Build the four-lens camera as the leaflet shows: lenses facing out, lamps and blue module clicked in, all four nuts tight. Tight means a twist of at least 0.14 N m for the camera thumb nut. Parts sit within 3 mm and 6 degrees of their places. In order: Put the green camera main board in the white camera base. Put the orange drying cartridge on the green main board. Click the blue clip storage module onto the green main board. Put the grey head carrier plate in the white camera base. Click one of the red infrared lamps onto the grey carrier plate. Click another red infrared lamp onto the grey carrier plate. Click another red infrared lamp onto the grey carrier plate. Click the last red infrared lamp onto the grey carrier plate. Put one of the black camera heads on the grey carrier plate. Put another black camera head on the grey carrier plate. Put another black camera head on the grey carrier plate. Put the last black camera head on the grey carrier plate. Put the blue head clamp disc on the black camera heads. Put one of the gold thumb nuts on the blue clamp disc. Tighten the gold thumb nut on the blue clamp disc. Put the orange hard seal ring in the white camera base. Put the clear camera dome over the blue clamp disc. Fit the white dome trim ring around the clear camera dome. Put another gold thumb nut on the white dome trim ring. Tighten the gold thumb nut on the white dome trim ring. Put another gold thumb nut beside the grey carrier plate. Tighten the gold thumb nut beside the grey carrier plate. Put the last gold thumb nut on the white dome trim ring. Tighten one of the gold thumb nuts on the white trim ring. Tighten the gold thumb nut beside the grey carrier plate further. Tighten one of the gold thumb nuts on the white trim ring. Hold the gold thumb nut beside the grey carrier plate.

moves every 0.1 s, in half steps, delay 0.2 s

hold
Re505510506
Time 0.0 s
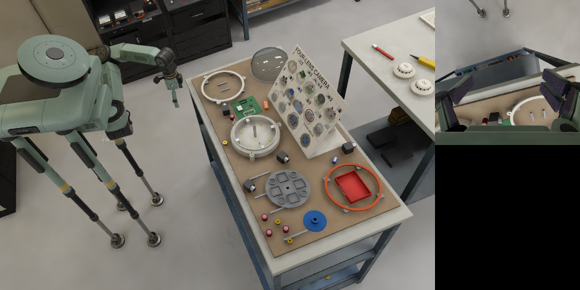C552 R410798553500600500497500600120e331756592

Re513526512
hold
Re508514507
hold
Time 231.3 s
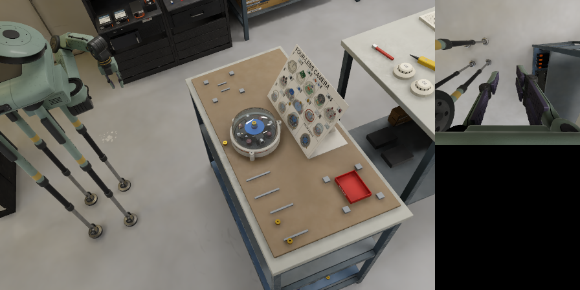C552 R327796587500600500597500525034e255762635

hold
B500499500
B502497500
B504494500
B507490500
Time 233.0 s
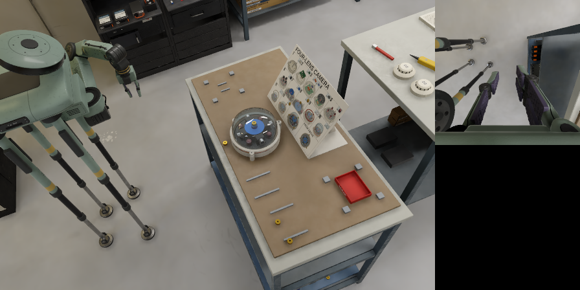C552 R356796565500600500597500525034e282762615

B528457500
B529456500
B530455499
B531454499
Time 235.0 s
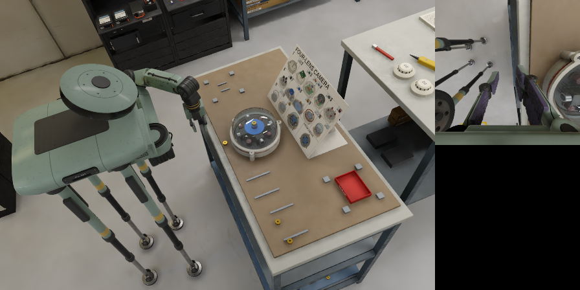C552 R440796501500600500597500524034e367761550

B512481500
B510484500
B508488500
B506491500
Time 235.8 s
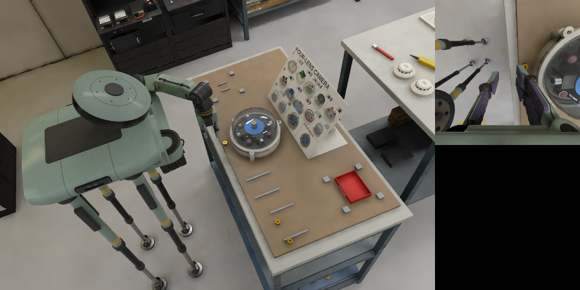C552 R452796492500600500597500524034e380761540

hold
R500500500500498500500
R504502501500488500500
R508506500500476500500
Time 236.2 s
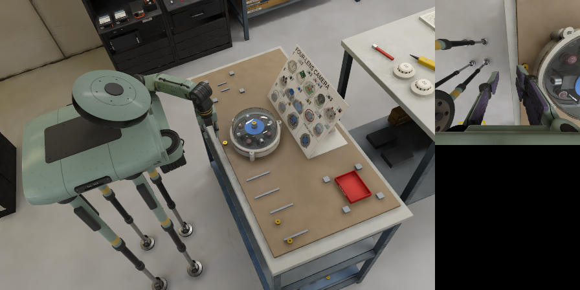C552 R452796492500600500597500524034e380762540

R512512502500462500500
R516516503500448500500e486462477
R518518501500440500500e489458476
R520518502500438500500e505478491
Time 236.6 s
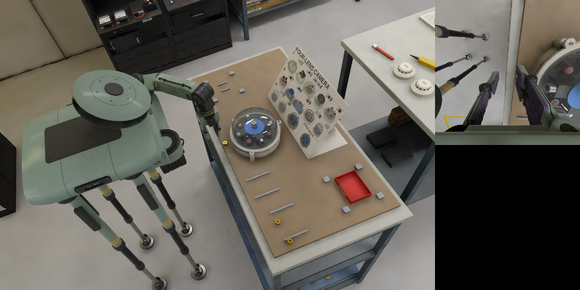C552 R454798492500600500590500544034e379758539

R520520502500436500500e518502510
R520520502501436498500e523510515
R520520502501438498500e523512515
R520520502500438500500e516502509
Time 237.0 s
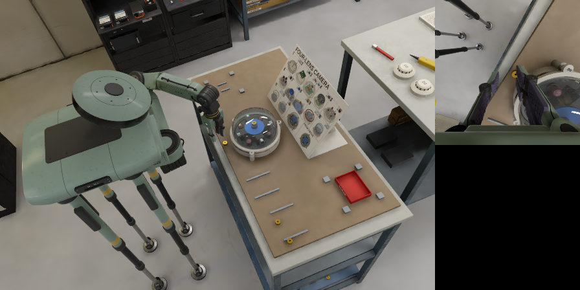C552 R458802493500600500561500580034e380753537

R518520503500444500500e519506508
R514518502500454500500e515506507
R510520501500468500500e512510510
R506522500501482498500e508514509
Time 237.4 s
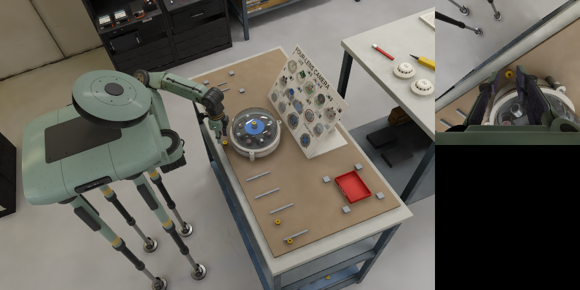C552 R462806493500600500522500597034e385755539

Re504514507
R500506500
R500500500500500500500
hold
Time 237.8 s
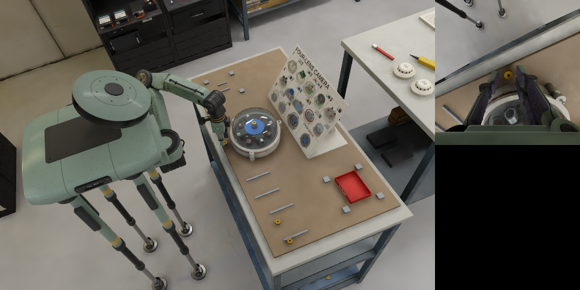C552 R463810493500600500510500599034e386757541

R500502500
R500512500
R501522502
R501526502
R500522500
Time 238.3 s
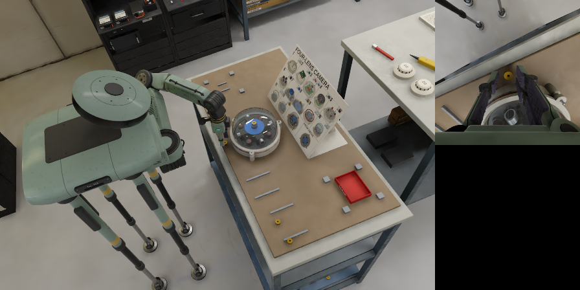C552 R463811493500600500510500599034e387758541

R500512500
R500504500
hold
R500500500500500500476
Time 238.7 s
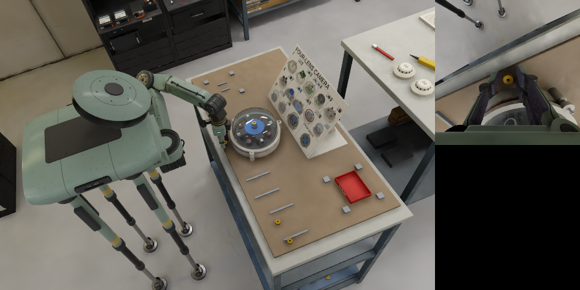C552 R463815493500600500510500599034e387760542

hold
hold
hold
hold
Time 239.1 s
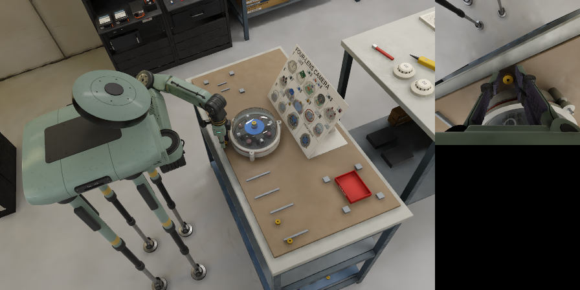C552 R463815493500600500510500599026e387760542

hold
hold
hold
hold
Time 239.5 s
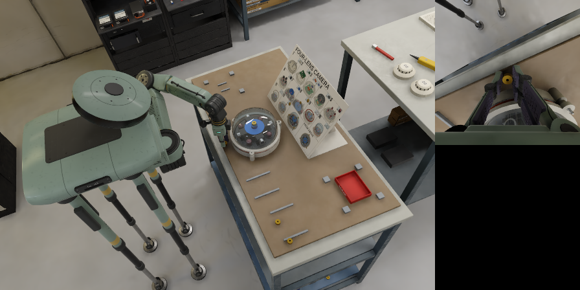C552 R463815493500600500510500599019e387760542

hold
R500482500
R501460502
R505436510e497476489
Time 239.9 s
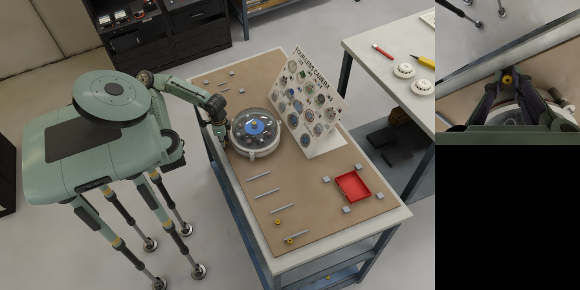C552 R463815493500600500510500599019e387760542

R509418517500498500500e498470487
R511406524e502468486
R514406529e516482496
R519414541499498502500e528494504
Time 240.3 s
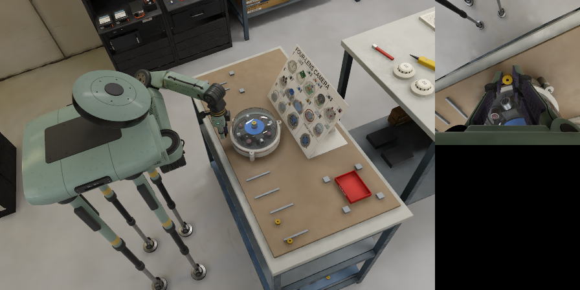C552 R465798497501600500509500600019e387754539

R526428554499496502500e533502510
R534464569500494500500e520498504
R538502576502494501500e510500503
R532534566502494501500e506514508
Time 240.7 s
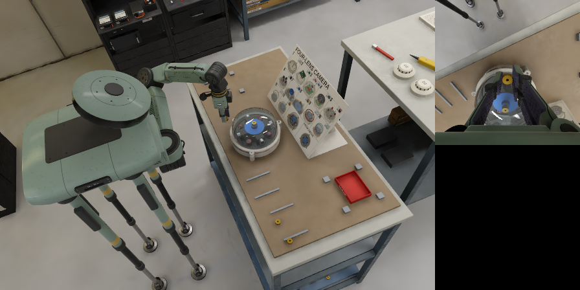C552 R469783506500600499508501600019e391753540

R523550547e500526513
R513548525
R505536510
R501520502
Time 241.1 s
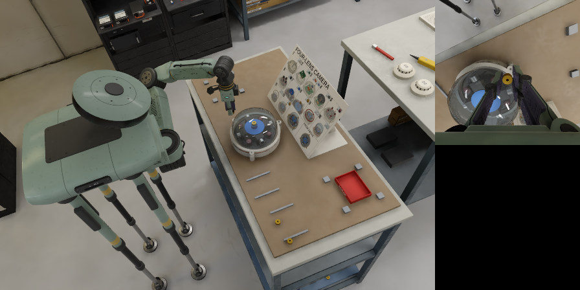C552 R475790518500600499504501600019e393756542

hold
hold
hold
R500502500
R499506502
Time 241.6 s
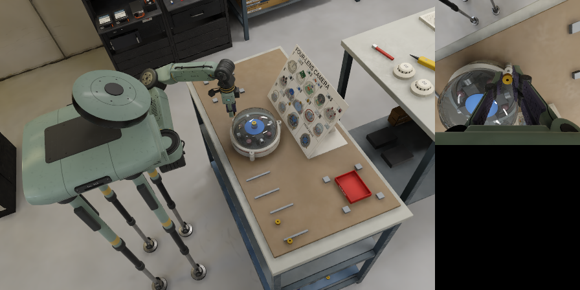C552 R475794518500600500504500600019e392759543

R499510502
R499512502498500499500
R502512501
R502512501
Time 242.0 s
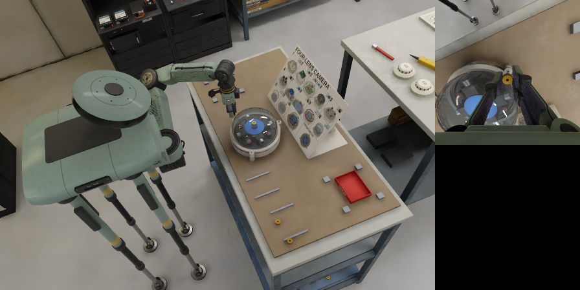C552 R475795518500600499504501600019e392759543

R500512500
R499510502498500499500
R499510502
R499512502
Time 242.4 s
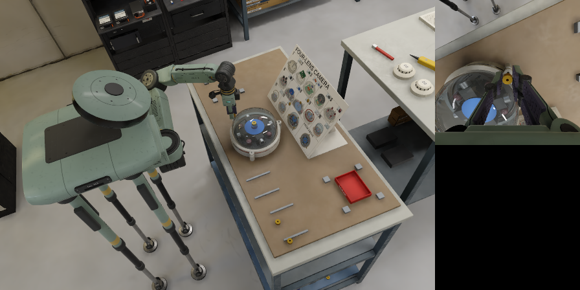C552 R475798519500600499504501600019e392761543

R500512500
R500512500
R500510500
R500510500e496498499
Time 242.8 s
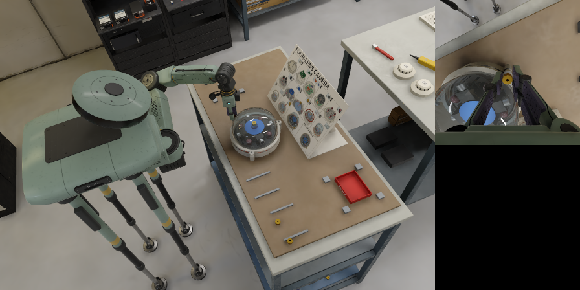C552 R475800519500600498504502600019e391763544

R500508500
R500504500
hold
hold
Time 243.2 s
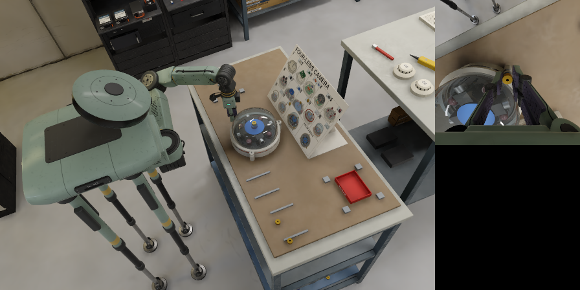C552 R476802519500600498504502600019e391763544

R500502500500514500500
R499500502500532500500e507512504
R501500502500544500500e501496498
R501500502500550500500e499492498
R501500502500550500500
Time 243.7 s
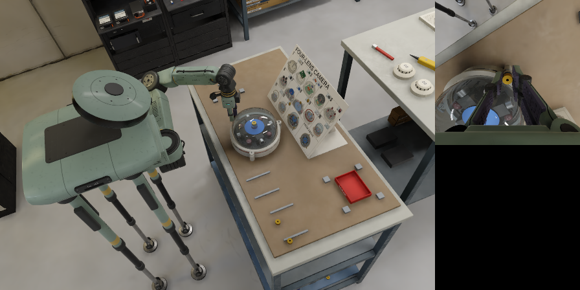C552 R476802519500600498519502598019e392764544

R501500502500550500500e504500501
R501500502500546500500e497486495
R501500502500540500500
R502500501500524500500
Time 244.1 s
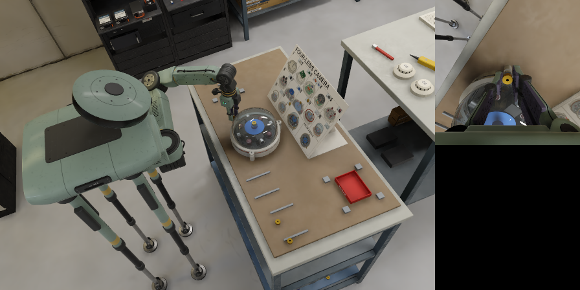C552 R476802520499600498553502585019e392764544

R500500500500510500500
hold
hold
R500500500500500500510
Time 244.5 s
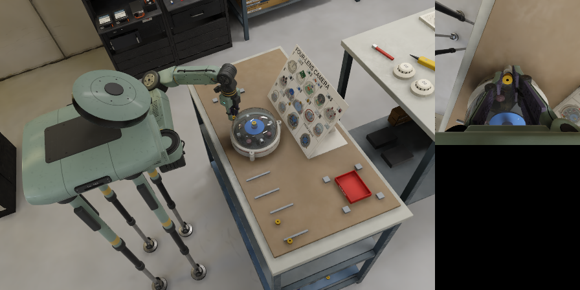C552 R476802520499600498565502576019e393764545

R500500500500500500507
hold
hold
R498494501500502500500e497492497
R493482502500508500500e493490496
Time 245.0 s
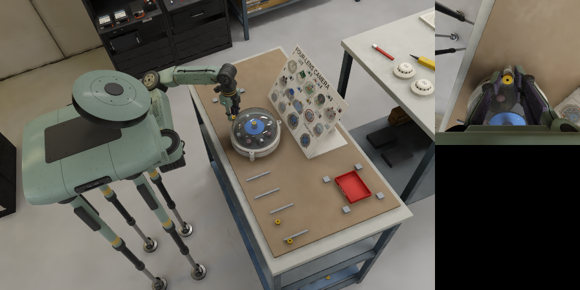C552 R476802520499600498565502576026e393764545

R487478502501530498494e489494495
R480486498501562498500e481498494
R473496494502586499492e469494491
R471500493502596499500e466490488
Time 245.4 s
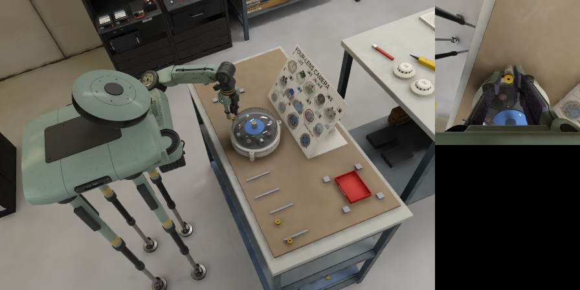C552 R474799520499600499576501565020e390762543

R476504495501596498493e473500492
R486508498500592500500e486506498
R496512499500590500495e491508502
R498514499500594500500e494500498
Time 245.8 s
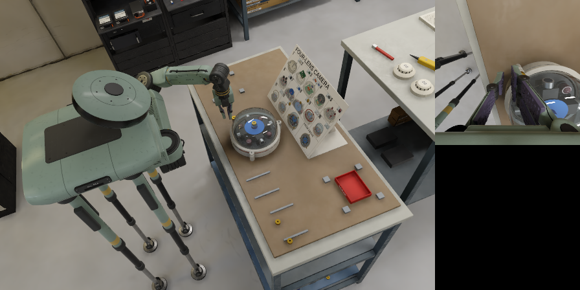C552 R469799519500600500600500503010e384762542

R500514500500582500494e497510503
R502514499500562500500e505512506
R503512497500538500500e506504502
Re501496498
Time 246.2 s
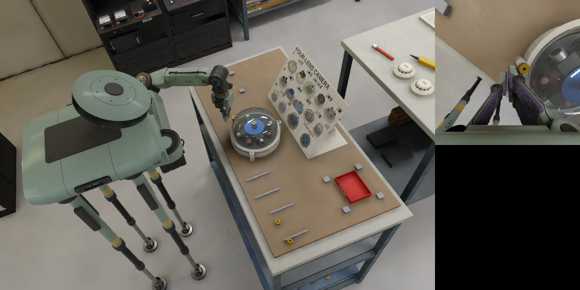C552 R468802519500600500586500449000e384763542

R500500500
hold
hold
R507500498
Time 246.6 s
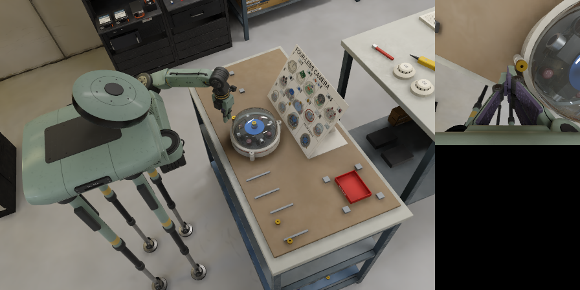C552 R469803519500600500576500435000e384764542

R513500498
R522500511
R528500525
R532500533e522498504
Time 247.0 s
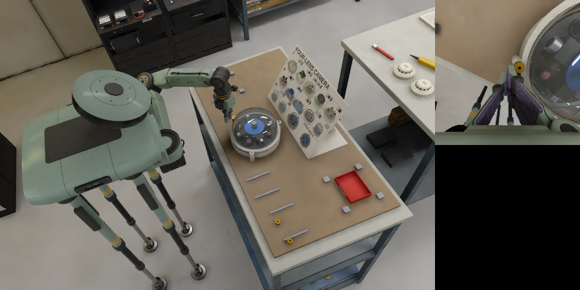C552 R470803519500600500576500436000e386763543

R528500531
R511500520
R490500499
R467500471
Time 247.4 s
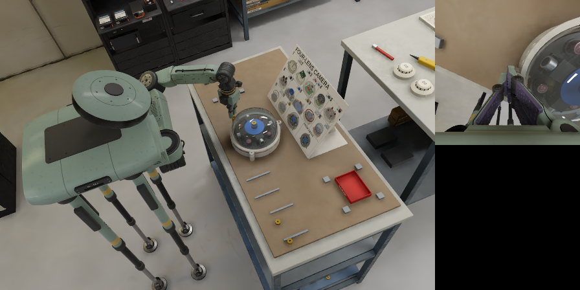C552 R476803525500600500576500435000e390763544

R458500452e467496490
R477500464e483492493
R503500489e506494500
R521502513e517500505
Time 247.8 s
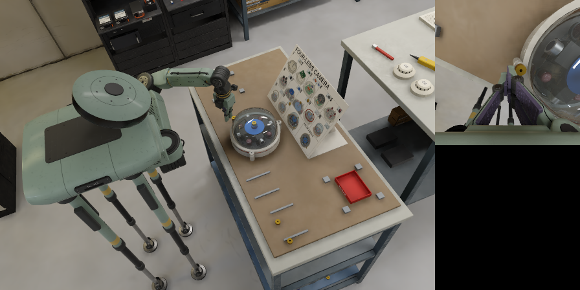C552 R469803518501600501576500435000e385763542

R527502527e521500506
R534500533e525502508
R530500532e521502506
R511500520
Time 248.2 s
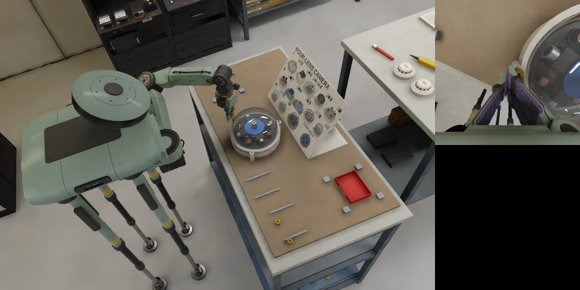C552 R473803522500600500576500436000e387763543

R490500499
R467500471
R458500454e467500490
R477500464e483494493
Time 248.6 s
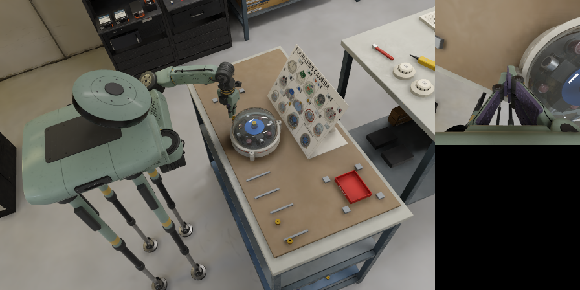C552 R472803523500600500576500435000e387764543

R502500486e504494499
R521502513e520496504
R529502528e523500507
R534502533e525502508
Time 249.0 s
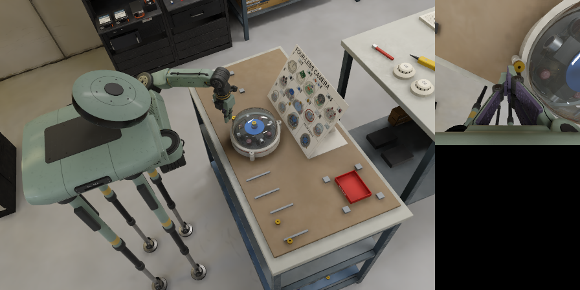C552 R471803519500600500577500436000e386763543

R530500532e521504506
R511500520e504502501
R489500501e484504497
R466500473e469502493
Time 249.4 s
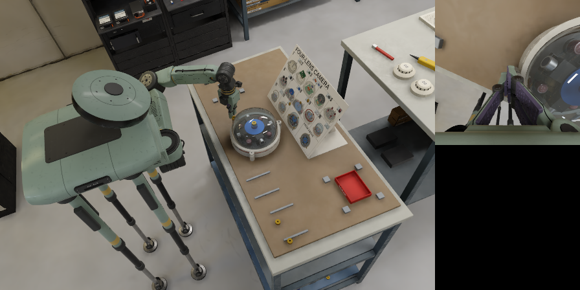C552 R476803525500600500576500435000e390763544

R460500452e469498491
R479500465e487494494
R504500487
R519502512
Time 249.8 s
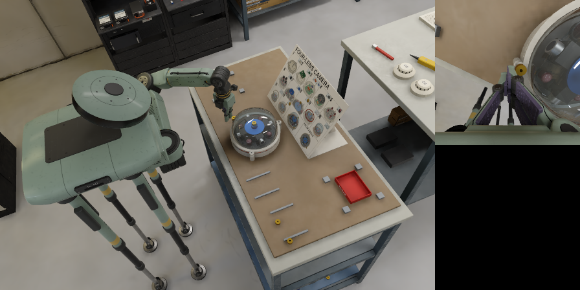C552 R469803518501600501576500435000e385763542

R527502527
R534502533
R530500532e522498504
R511500520
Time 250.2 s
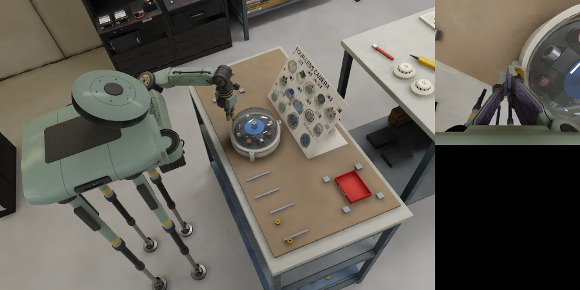C552 R474803523500600500576500436000e389764544

R489500501
R468500474
R460498452e466496490
R477500464
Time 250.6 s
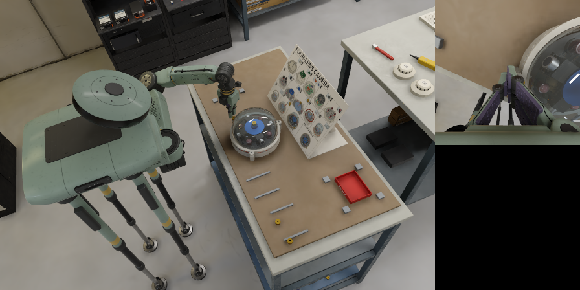C552 R473803524500600500576500435000e389764544

R502502486
R521502513
R529500528
R534500533
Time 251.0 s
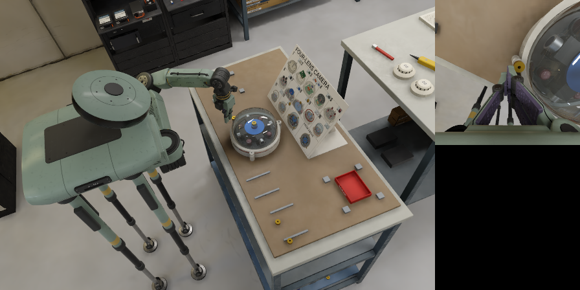C552 R470803518500600500576500436000e385763542

R530500532e522500504
R511502520e506498500
R491500502e487500496
R468500474e471502493
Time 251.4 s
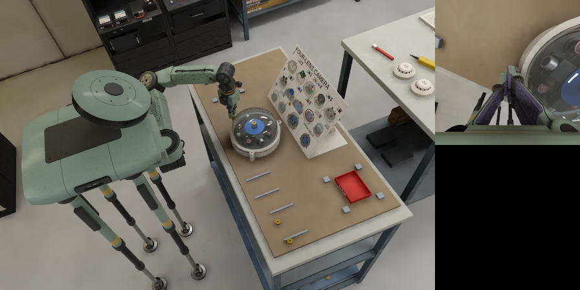C552 R475803525500600500576500435000e390763544

R459500454e467498490
R477500464
R502500486
R521500513
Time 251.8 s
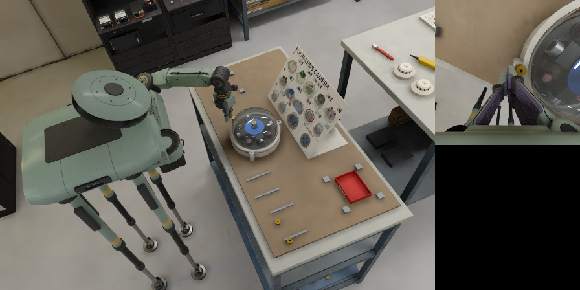C552 R469803519501600500576500435000e385763542

R529502528
R534502533
R530500532e520498504
R511500520
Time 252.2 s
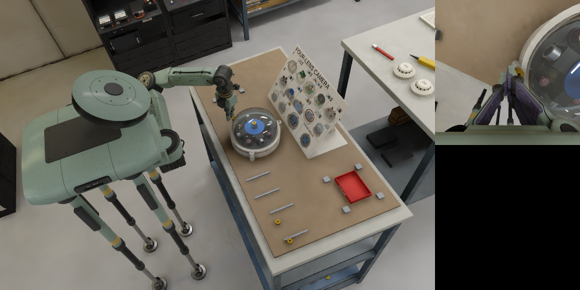C552 R473803522500600500576500436000e387763543

R491500502
R468500474
R459500454e467498490
R477500464
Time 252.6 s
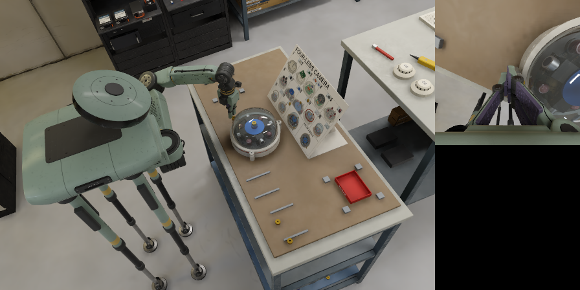C552 R474804524500600500576500435000e389763543

R504500487
R521502513
R527502527
R534502533e527500506
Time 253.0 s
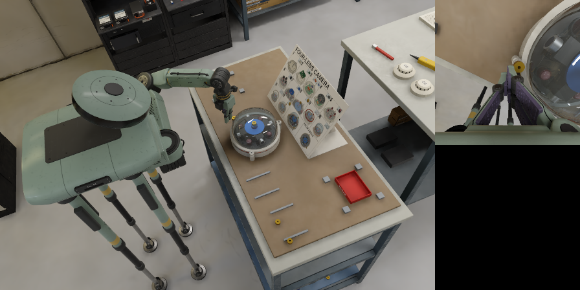C552 R470803518500600500576500436000e385763542

R530500532e522498504
R511500520e504500501
R489500501e486504498
R466498473e471500491
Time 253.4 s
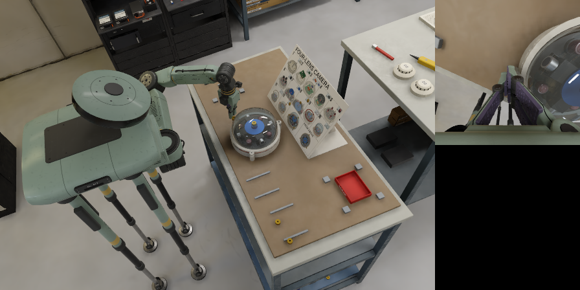C552 R475804525500600500576500435000e389763544

R459496454e468496488
R471496464
hold
hold
